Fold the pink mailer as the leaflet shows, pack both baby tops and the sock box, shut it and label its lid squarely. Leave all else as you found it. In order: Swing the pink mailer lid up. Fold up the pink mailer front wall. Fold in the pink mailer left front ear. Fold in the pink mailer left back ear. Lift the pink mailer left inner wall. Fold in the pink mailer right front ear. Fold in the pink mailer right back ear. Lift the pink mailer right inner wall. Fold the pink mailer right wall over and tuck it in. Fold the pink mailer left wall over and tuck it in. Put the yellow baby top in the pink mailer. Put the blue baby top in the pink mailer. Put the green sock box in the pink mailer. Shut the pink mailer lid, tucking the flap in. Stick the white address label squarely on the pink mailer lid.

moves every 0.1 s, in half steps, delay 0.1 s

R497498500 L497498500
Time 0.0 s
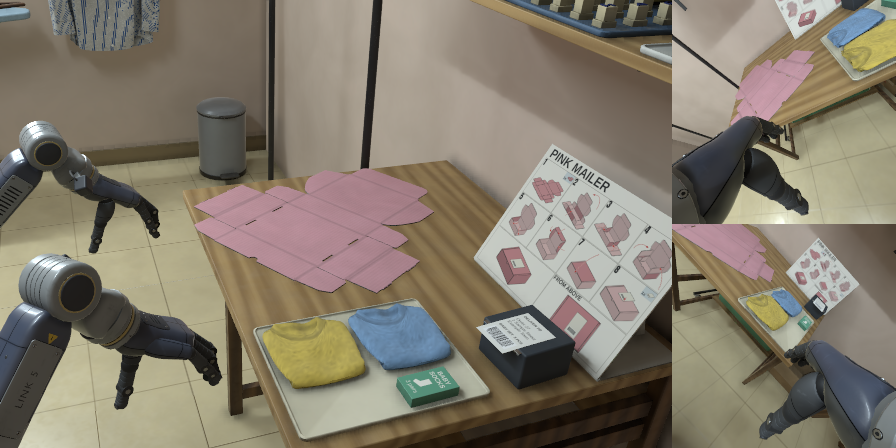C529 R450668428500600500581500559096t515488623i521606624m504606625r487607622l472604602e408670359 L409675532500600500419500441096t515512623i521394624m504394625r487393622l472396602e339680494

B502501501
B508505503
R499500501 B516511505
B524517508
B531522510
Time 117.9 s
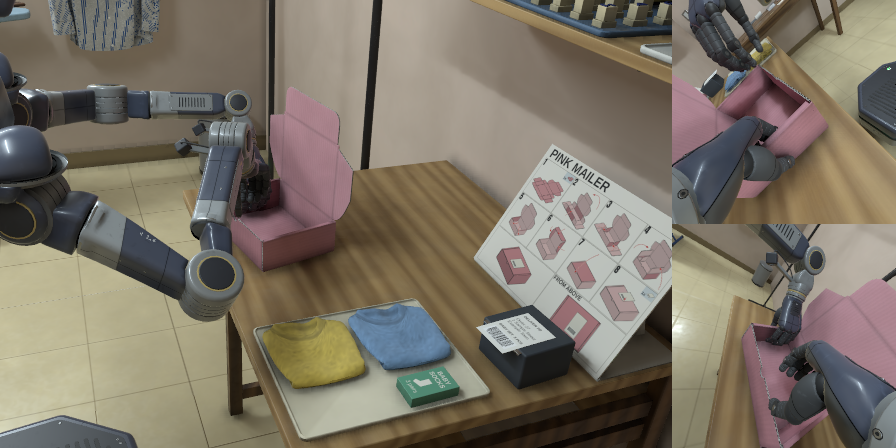C529 R457677578502600508516492598043t515518624i521576626m503575625r488576622l473578609e457662478 L454701623500600500462500593002t519455624i523436624m505439622r487441620l473436609e372649641

R468502550501536501500
R468504553500536500500e503484569
R470506551500536500500e498482574
R470506551501536499500e491486578
R468506550501536499500e486488581
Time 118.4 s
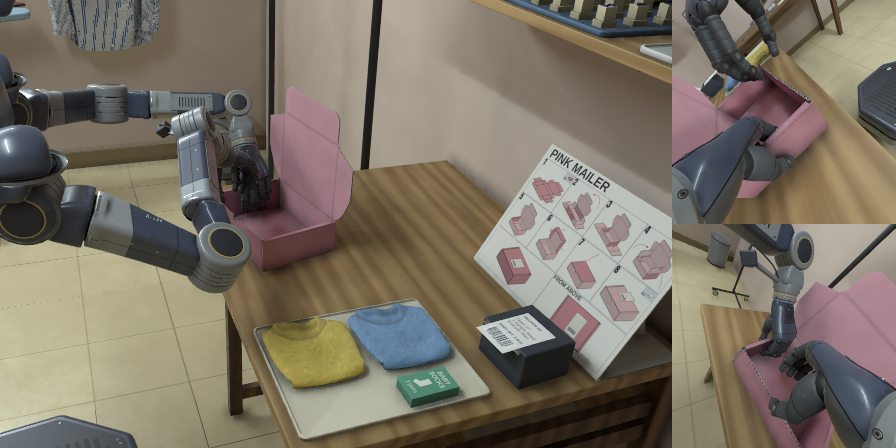C529 R449678592504600507548491587043t515518624i521576626m503575625r488576622l473578609e457659496 L454701623500600500462500593002t519455624i523436624m505439622r487441620l473436609e372648641

R468506550500536500500e480486584
R470506551500536500500e473486585
R470506551500536500500e466486584 Lt499468482i498519493
R470506551500536500500e459484583
R474504541501530499500
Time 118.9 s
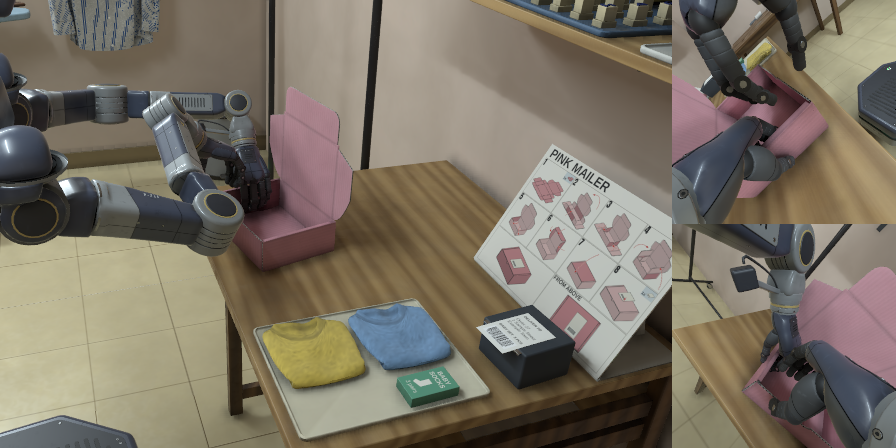C529 R441680607506600505575492565043t515518624i521576626m503575625r488576622l473578609e451655519 L454702623500600500462500593002t519455624i523436624m505439622r487441620l473436609e372649641

hold
R497498500
R501498496500500500500
hold
hold
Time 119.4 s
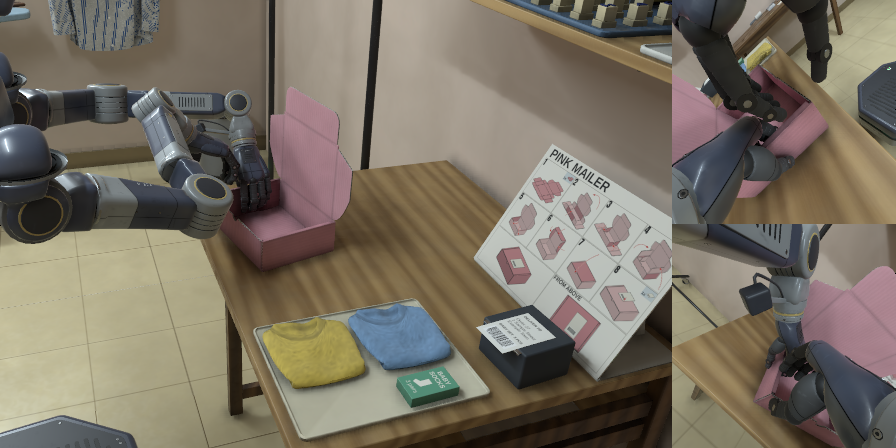C529 R438681612508600505583491554043t515518624i521576626m503575625r488576622l473578609e446653527 L454702623500600500462500592002t519455624i523436624m505439622r487441620l473436609e372648641

hold
R497498497
hold
R497498497
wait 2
R503506486501488501500
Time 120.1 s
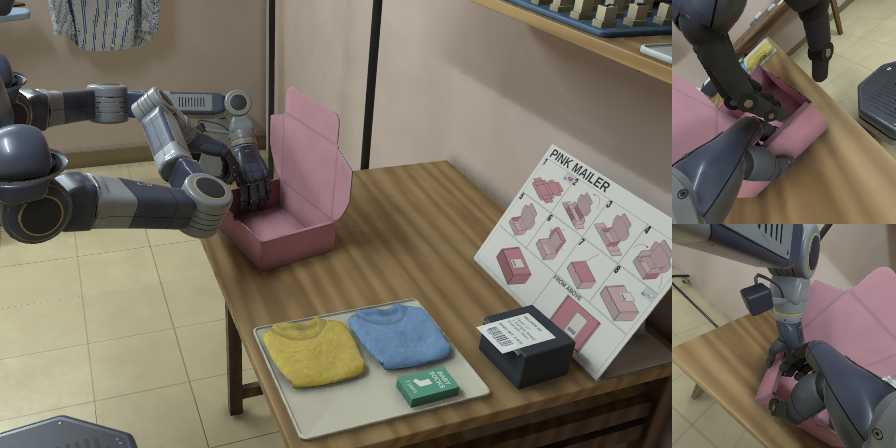C529 R437681612508600505583491555043t515518624i521576626m503575625r488576622l473578609e445653527 L454702623500600500462500593002t519455624i523436624m505439622r487441620l473436609e372648641

R505514474501478501500
R508516472500474500500
R507516476500474500500
R504516484500484500500
R501520493
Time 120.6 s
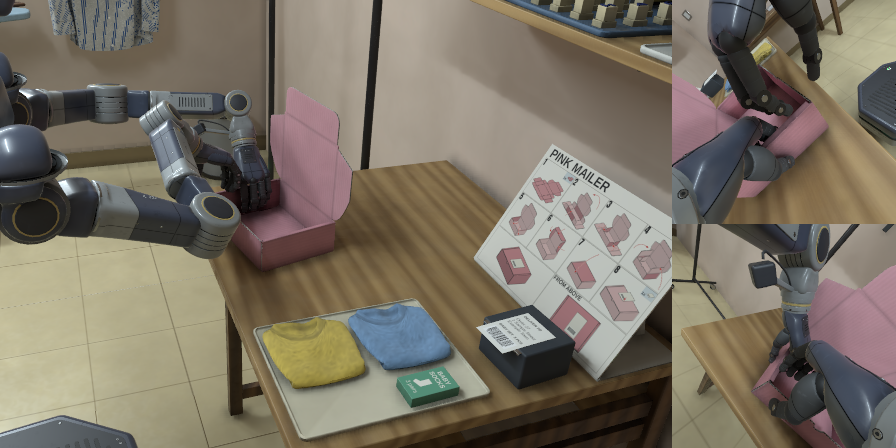C529 R439685607506600506571491570043t515518624i521576626m503575625r488576622l473578609e450658518 L454702623500600500462500593002t519455624i523436624m505439622r487441620l473436609e372648641

R500520497e501506493
R499522496
R499524496499500501500
R499522496
Ri501501501
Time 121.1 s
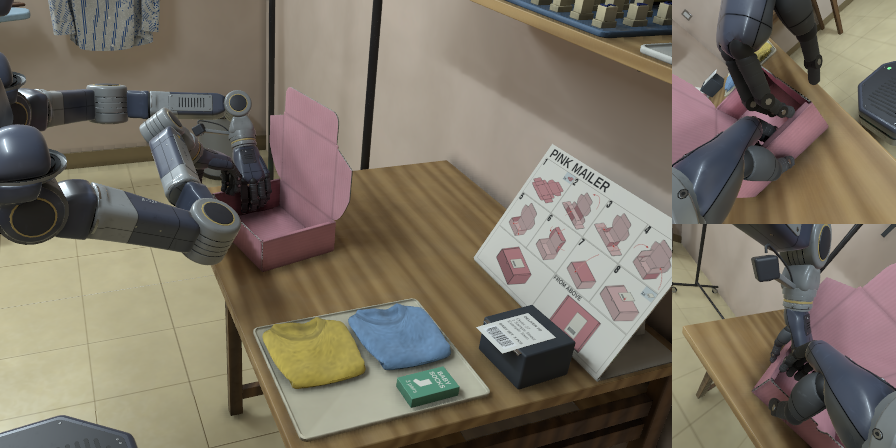C529 R439686607507599509570488571042t515518624i520575625m503575625r488576622l473578609e451659515 L454702623500600500462500592003t519455624i523436625m505439622r487441620l473436609e372649641

hold
Lt499475487i499515495m500509495
Ri501502501 Lt499491497i500505499m500503499r500501500
R497524497 Lt500501500i500499500m500499500r500499500l500499500
Lt500501500i500499500m500498500r500498500
Li500499500l500501500
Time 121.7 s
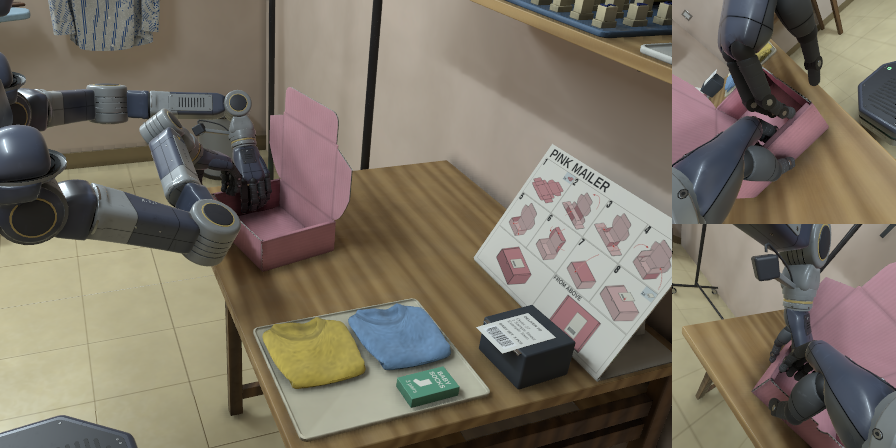C529 R439687607508599510570488570042t515518624i521575625m503575625r488576622l473578609e451660515 L454702623500600500462500592006t519458625i523435625m504438622r487441620l473435609e372649640

R499524496i501502501 Lr500501500l500501500
Lm500502500
Ri501503501 Lt500498499m500504500
Lm500504500
Lm500504500
Lt500497499m500504499
Li500502500
Ri500502502 Li500504500m501504498
